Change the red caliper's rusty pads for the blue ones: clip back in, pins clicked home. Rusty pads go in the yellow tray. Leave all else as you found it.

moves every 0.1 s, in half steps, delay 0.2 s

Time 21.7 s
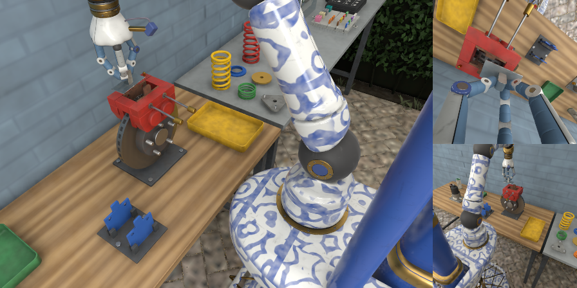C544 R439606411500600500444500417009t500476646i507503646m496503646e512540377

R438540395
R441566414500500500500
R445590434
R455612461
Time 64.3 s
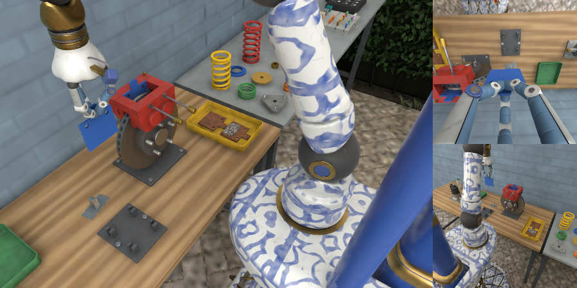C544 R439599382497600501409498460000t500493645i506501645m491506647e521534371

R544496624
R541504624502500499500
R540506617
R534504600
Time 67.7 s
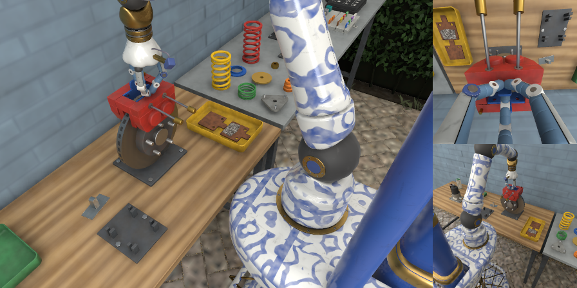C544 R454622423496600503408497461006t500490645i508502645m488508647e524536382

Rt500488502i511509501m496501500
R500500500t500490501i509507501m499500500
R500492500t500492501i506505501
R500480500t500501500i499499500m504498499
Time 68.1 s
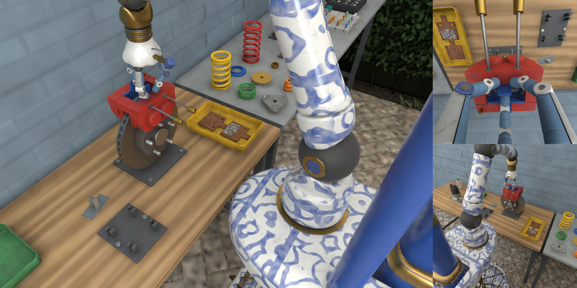C544 R454622423496600503408497461027t500479646i519511646m481511647e524536382

R499456498t500514496i485491494m514492493
R496440493500498500500t500516495i482489492m515492492
R478446469500484500500t500498501i502501501m495503501
R456464442499470498500i509505504m488507505
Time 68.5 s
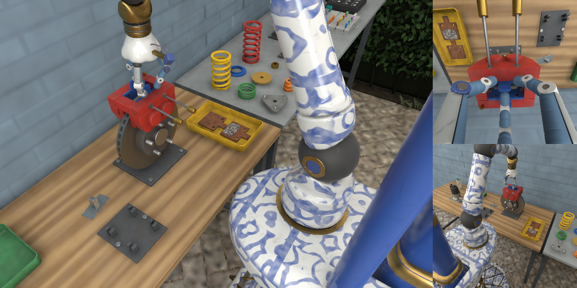C544 R454616423496600503408497461016t500482644i515509644m489506643e525535381

R440484421500458496500
R433498411500454496500t500497501i504502502
R430504406498452496500
R429508404499450498500
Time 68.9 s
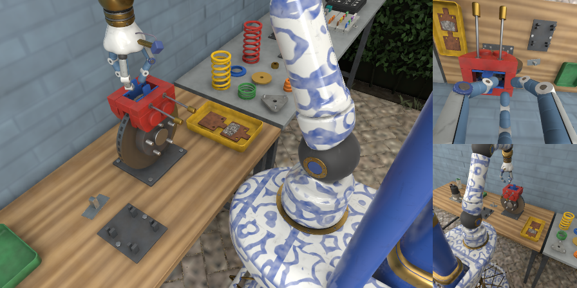C544 R445610411497600502419499441029t500477646i519511646m481511646e520537379

R428520407499450498500
R427540413499454498500
R430570431499464498500
R438594450499472498500
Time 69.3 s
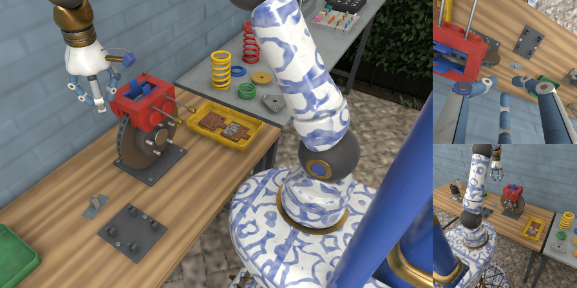C544 R430613391499600501445500417030t500477646i520512646m480512646e508542378

R453612473500484500500
R466622492
R471628502
R472626507499500503500
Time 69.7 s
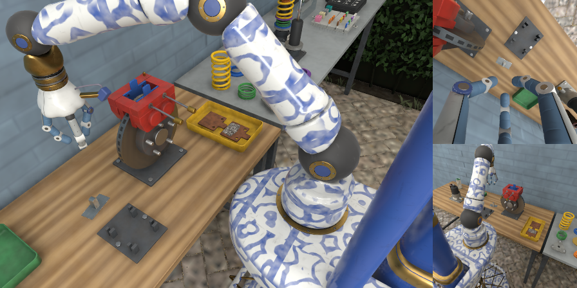C544 R418633382501600500460501408030t500477646i520512646m480512646e496553379

R473624506
R479618507
R485602506
R491582505
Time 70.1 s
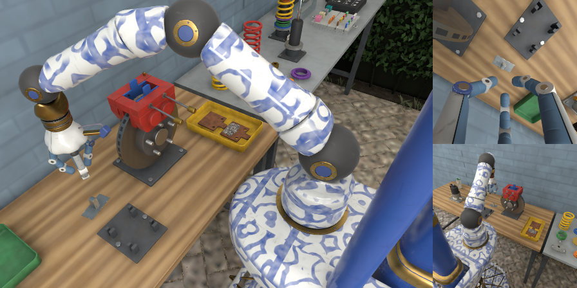C544 R412658382500600500461500408030t500477646i520511646m480512646e486565381

R495556503
R499534503
R501514502
R501504502
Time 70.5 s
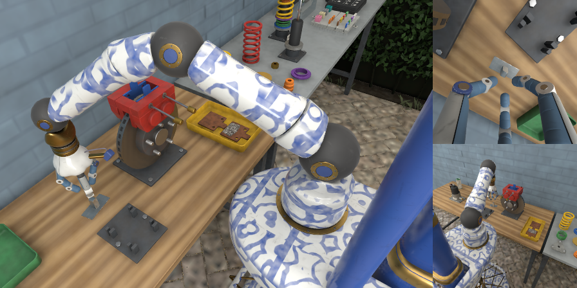C544 R410674383500600500460500408030t500477646i520511646m480512646e482572382

hold
hold
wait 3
R500506500
R500516500499498498500
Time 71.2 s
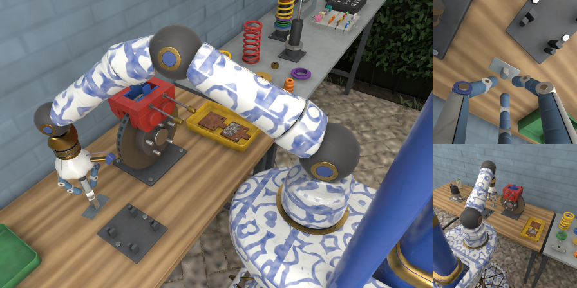C544 R411675383499600500460500408030t500477646i520511646m480512646e482572382

R500528500
R498538501499498498500
R498540501
R500538500t500502500i498499500m502499500
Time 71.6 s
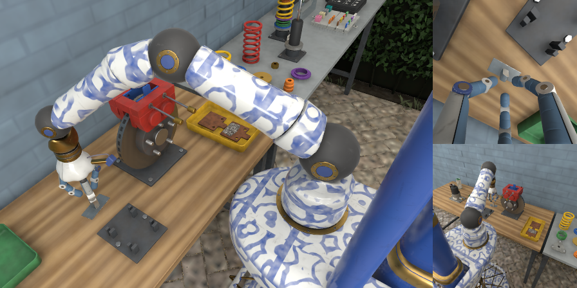C544 R410679383500600499461499408030t500477646i520511646m480512646e480576383

R500530500t500505500i496498500m504498500
R500522500
Rt500505500i496498500m504497500
Rt500505500i496497500m504497500
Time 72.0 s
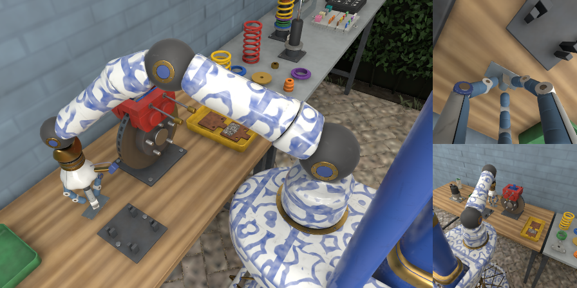C544 R410686383501600499461499408025t500480646i518510646m482511647e478580383

R502500499t500505500i496497500m504497500
Rt500505500i496497500m504498500
R500500500t500502499i497498498m503498498
Rt500504497i492496495m508496495
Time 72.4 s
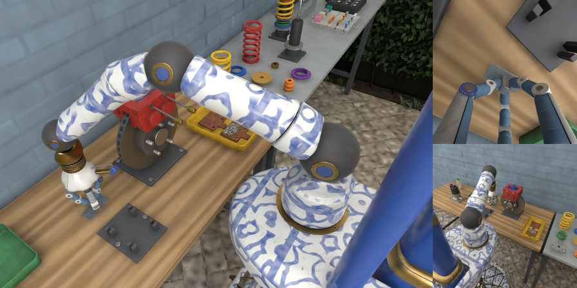C544 R410687383501600499461499408017t500485647i515508647m485508647e478580383

Rt500507496i488494493m512494493
hold
Ri489496495
hold
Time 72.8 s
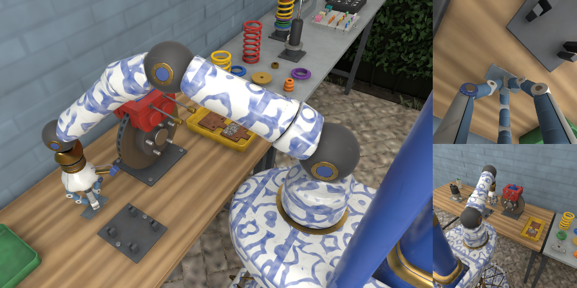C544 R410687383501600499461499408014t500486646i514507646m486507646e478580383

R500498500
R500488500
R500474500
R502454499
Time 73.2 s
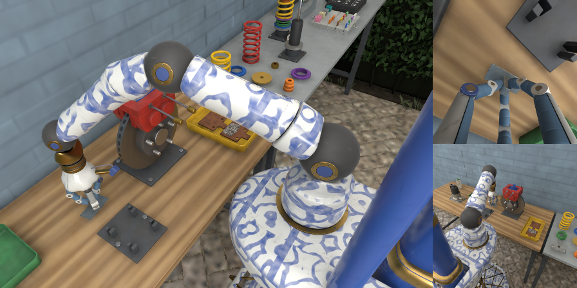C544 R410687383501600499461499408013t500487646i514507646m486507646e478580383

R502434499
R506420499500502500500
R511410499500504500500
R515398498500508500500t500505497i488496494m512496494
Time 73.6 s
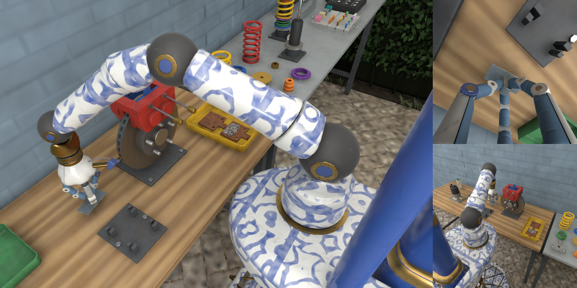C544 R411677383500600499461499408013t500487646i514507646m486507646e482572382

R517388498499508498500
R520382498499508498500
R521382497499508498500
R521380497502510499500
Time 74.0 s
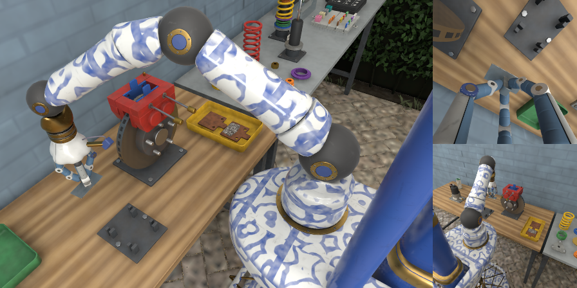C544 R414655382500600499457499410013t500487645i513508646m486507646e490560381

R521382497502510499500
R521382497500510500500
R524382503500508500500
R531386515504508500500
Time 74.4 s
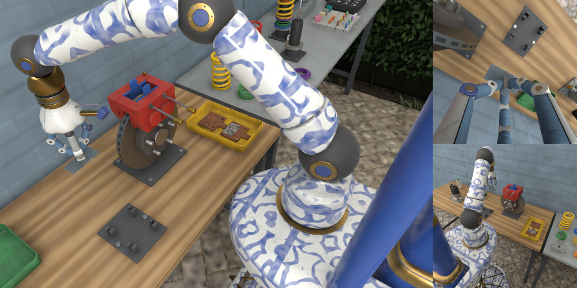C544 R418631382500600500451500413013t500487645i513508646m486507646e499550378

R538396532509508500500
R550420557514506501500
R559444577519502501500
R562472591522500502500
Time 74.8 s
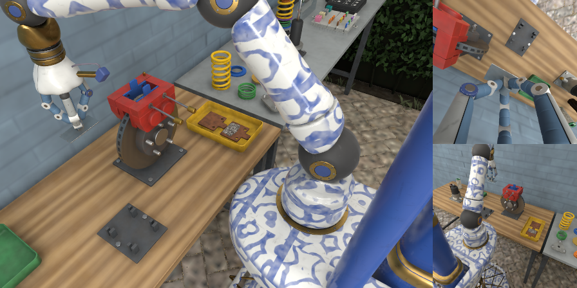C544 R425608386499600504446503416013t500487645i513508646m486507646e508542376

R560492597523500504500t500504498i487496494m513497494
R560504601524498503500
R561506599524498503500
R554508585522498502500
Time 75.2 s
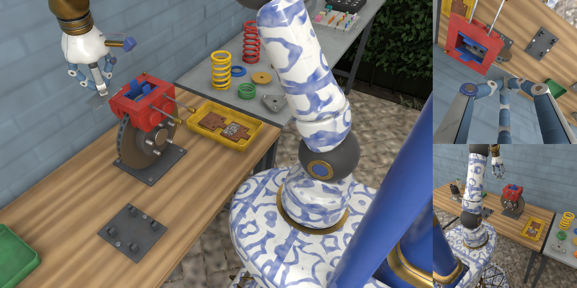C544 R437603406496598519445514417013t500487645i513508646m486507646e520536375

R542510568519500501500
R526516543512500500500
R511518519t500504499i487497494
R503514505
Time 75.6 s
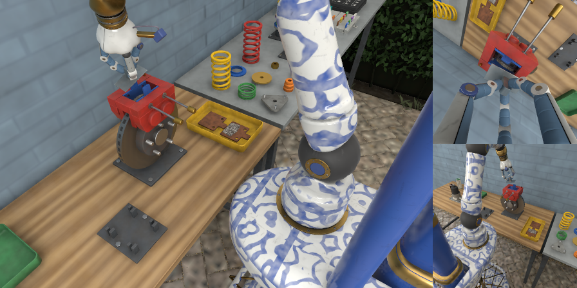C544 R447605423495594533446525420013t500487645i513508646m487507646e526533374

hold
R500500500503500501500
hold
R499498498500500500500t500503498m512497494
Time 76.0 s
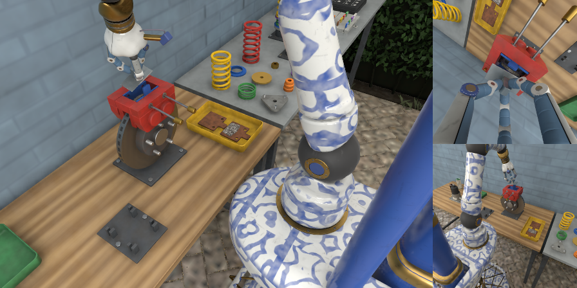C544 R448608424495594534446526420013t500487646i513508646m486507646e526533374

hold
R500500500
hold
Rm513497494
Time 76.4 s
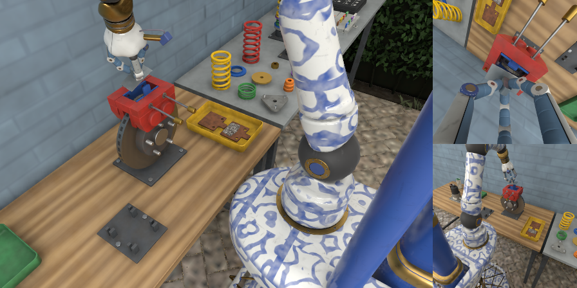C544 R448608424495594534446526420014t500487645i513508646m486507646e526533374

Rt500503499
hold
R504508503
R507516505502498499500
R507522505
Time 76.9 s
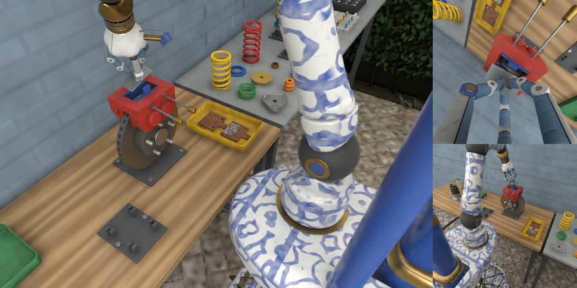C544 R448608424494594534446526420014t500487646i513508646m486507646e526533374

R504524503501498497500
R501526502497502495500m513498495
R496524502494504489500i487497494
R492520502489506483500m513498494
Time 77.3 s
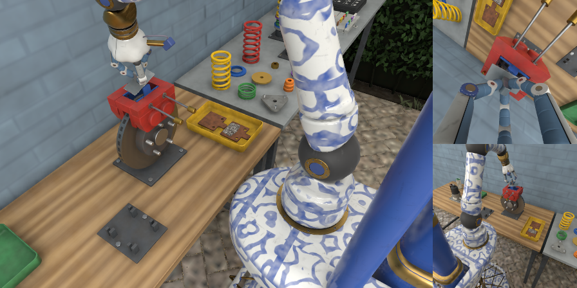C544 R449613425496594535448527419014t500487646i513508646m486507646e525534375

R489518504486506478500m513497494
R489516504486506478500
R489516501488506482500t500502499i490498496m510498496
R495516498492504490500t500501500i497499499m503499499
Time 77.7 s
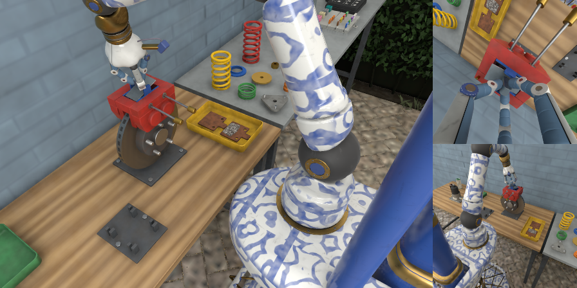C544 R448617425509596527448527419014t500487646i513508646m486508646e515539381

R497516499t500499500i501500500m499500500
Rt500498500i501501500m499501500
Rt500498500i501501500m499501500
R499500498t500498500i502502500m498502500
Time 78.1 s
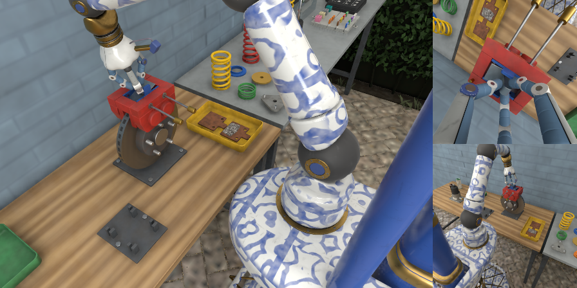C544 R447620425515596522447527419016t500486646i515508646m485507646e512542383

Rt500494500i505503500m495504500
Rt500491500i506504500
Rt500493500i504502500
Rt500497500i502501500
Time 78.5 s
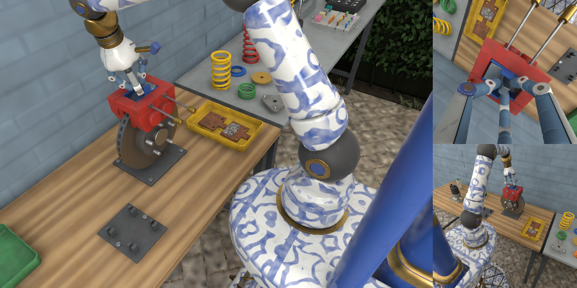C544 R447620425515596522447527419024t500481646i518510646m482510646e512542383

hold
hold
R500492500
R501482502
R502466504493500504500
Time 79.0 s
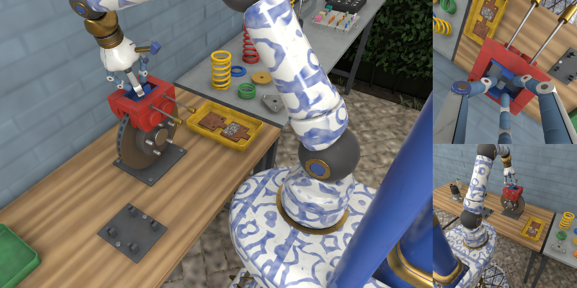C544 R447620425515596522447527419032t500476646i520512646m480512647e512542383

R504458507487500509500
R507462512478500514500
R508470514474502519500
R507480512475502516500
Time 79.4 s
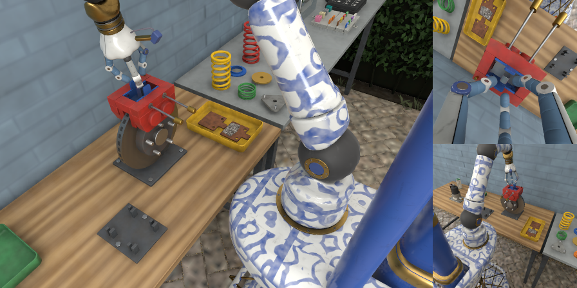C544 R447612426509599514446517418032t500476646i520512646m480512647e515541385

R506486511480500513500
hold
hold
hold
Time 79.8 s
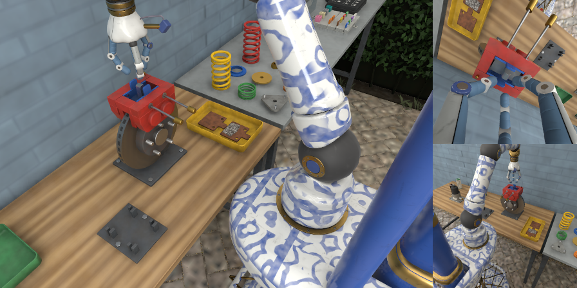C544 R448609428500600500445500417032t500476646i520512646m480512647e519540388

hold
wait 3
B497500500
B487500500
B473500500
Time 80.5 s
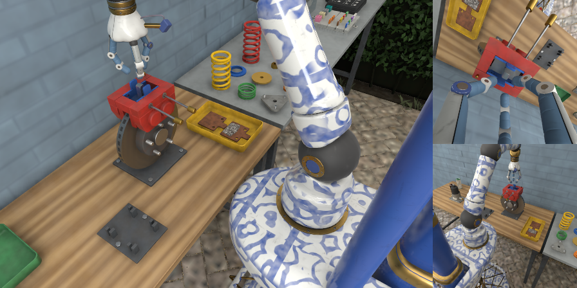C544 R448609428500600500445500417032t500476646i520512646m480512647e519540388

R505496497 B460500500
B449500500
B441500499
B436499499
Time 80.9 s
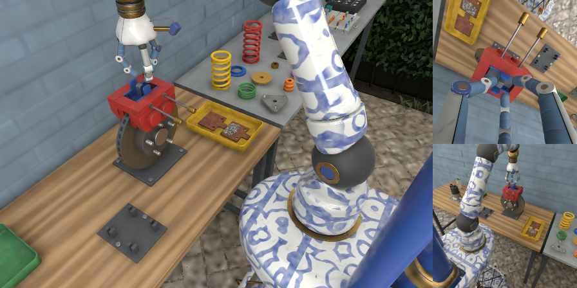C544 R458609421500600500445500417032t500476646i520512646m480512647e531540380

B436499499
B438499500
B445500500
B454500500
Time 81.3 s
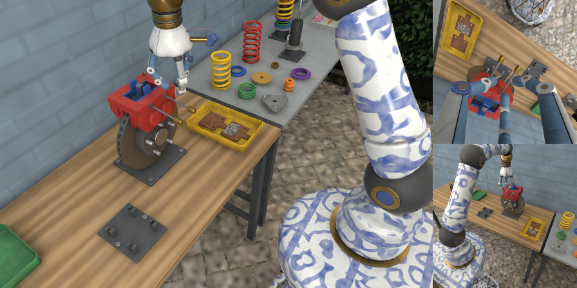C544 R480609407500600500445500417032t500476646i520512646m480512647e553540365

B466500499
B479500499
hold
hold
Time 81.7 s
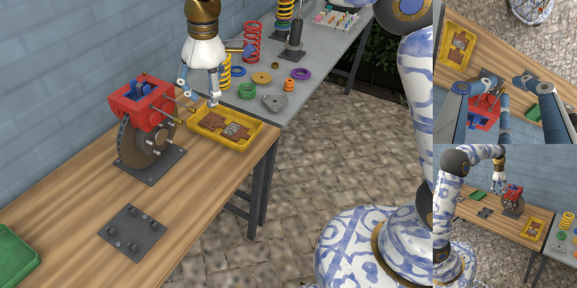C544 R495609397500600500444500417032t500476646i521512646m480512647e566540357

hold
hold
hold
hold
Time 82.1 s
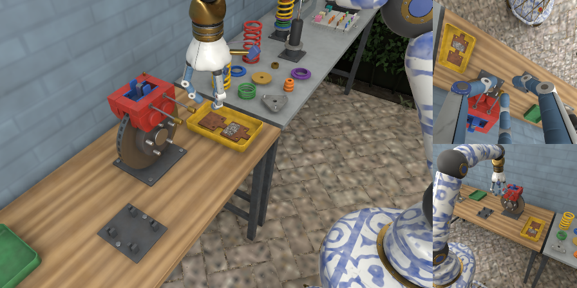C544 R495609397500600500444500417032t500476646i520512646m480512647e566540357

R501502502506502506500i499499500m501499500
R503502501512504514500t500504500i496498500m504497500
R507504501520508523500
R508506502525510532500t500504500i496498500m504498500
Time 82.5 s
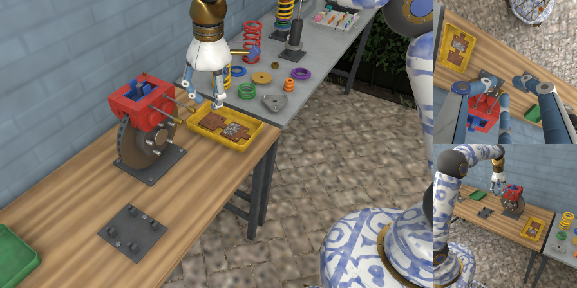C544 R495610397497600503444501417031t500476646i520512646m480512647e569538354

R508510502528510539500t500504500i496497500m505498500
R506512503529510544500t500504500i496497500m505498500
R506514503526510547500t500504501i496497500m505497500
R506516506524512548500t500504501i495498500m505497500
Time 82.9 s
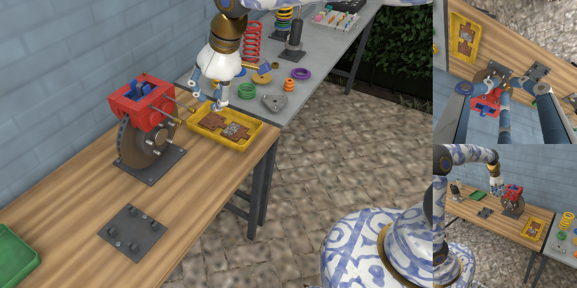C544 R496611398475594521438501422020t500481646i515509647m485509647e581531343

R506518506521512550500t500504500i495498500m505497500
R503522505518510549500t500506500i496498500
R502526508515510551500t500503498i497498498m503498498
R499528507513510552500t500506497i493496496m507496496
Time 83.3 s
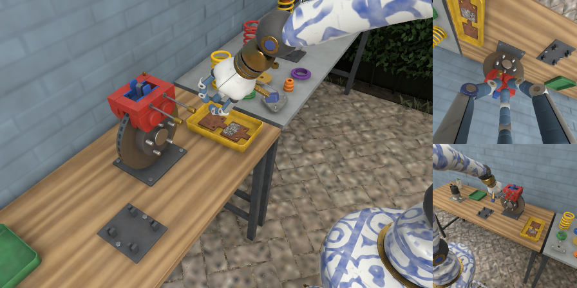C544 R497615399448576539433491427009t500486647i510506647m491506647e589528335

R499532510511510553500t500501499i498499499m502499499
R497534511511510553500t500503499i496498498m504497498
R495536512509508554500t500502500i497499499m503498499
R493540513509508554500t500505499i494497497m506497497
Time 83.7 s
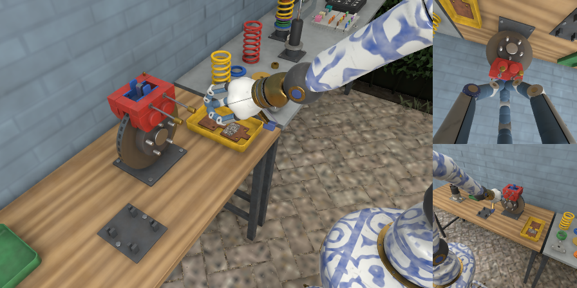C544 R496620401428549549434473430001t500490645i507504645m493504646e584530340

R493542513511506553500t500503499i495497498e402566604
R492542511511504549500t500501500i498499500m502499499e398584604
R493534508510500538500t500499501i502501501m498501501e419580586
R494522506508500527500
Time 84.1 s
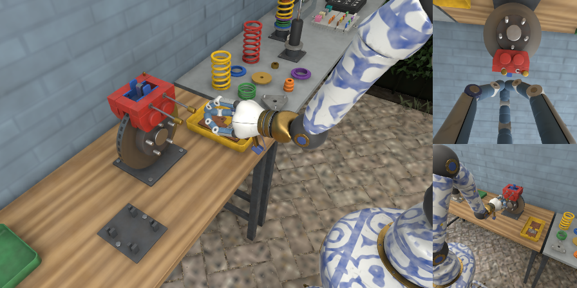C544 R495627404418517555444455431000t500492646i507504645m494503646e567541360

R497510504
R498504501503500505500
R500500500
hold
